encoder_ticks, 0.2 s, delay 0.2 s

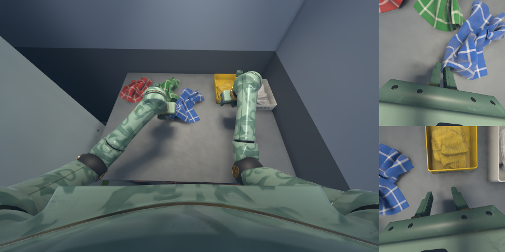R joints 27 -11 3 97 31 -118 28, 543 -193 886, 38 4 -92, 14 -99 2, 46. L joints 31 16 -41 104 50 -114 79, 495 113 869, 42 -1 -91, -3 -100 0, 9. Torso joints 364. Base. Head 0 60. Camera 124 0 1384, 50 0 -87, 0 -100 0
2359,1923,2084,3151,2397,710,2364,46,2402,2227,1578,3227,2619,751,2950,9,364,0,0,2048,2047,2732

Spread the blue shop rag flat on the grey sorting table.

2355,1926,2013,3151,2508,590,2367,46,2402,2227,1578,3226,2618,753,2950,5,365,0,0,2048,2047,2732
